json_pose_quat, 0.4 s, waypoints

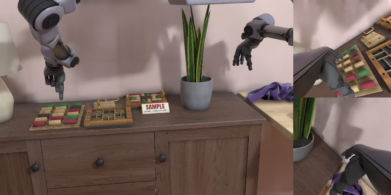R 301 -329 185, 0 1 -100, 100 0 0, 96, tips 15 -12 123, 26 105 124, 5 106 125, -16 106 122, -40 102 103. L 339 495 137, 1 3 -100, -100 -2 -1, 96, tips 15 10 124, 26 -102 125, 5 -103 125, -11 -40 66, -27 -37 60. Base. Camera -1003 505 499, 92 -26 -29, -28 -96 -3
{"right": {"position": [0.301, -0.329, 0.185], "rotation": [0.003, -0.706, -0.708, -0.006], "gripper": 0.096, "thumb": [0.015, -0.012, 0.123], "index": [0.026, 0.105, 0.124], "middle": [0.005, 0.106, 0.125], "ring": [-0.016, 0.106, 0.122], "little": [-0.040, 0.102, 0.103]}, "left": {"position": [0.339, 0.495, 0.137], "rotation": [0.016, -0.713, 0.701, 0.007], "gripper": 0.096, "thumb": [0.015, 0.010, 0.124], "index": [0.026, -0.102, 0.125], "middle": [0.005, -0.103, 0.125], "ring": [-0.011, -0.040, 0.066], "little": [-0.027, -0.037, 0.060]}, "base": [0.000, 0.000, 0.000]}

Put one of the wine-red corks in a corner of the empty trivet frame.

{"right": {"position": [0.301, -0.328, 0.185], "rotation": [0.005, -0.706, -0.708, -0.006]}, "left": {"position": [0.360, 0.482, 0.118], "rotation": [0.040, -0.720, 0.692, 0.029], "gripper": 0.065, "thumb": [0.015, -0.008, 0.124], "index": [0.024, -0.086, 0.126], "middle": [0.005, -0.086, 0.125]}}
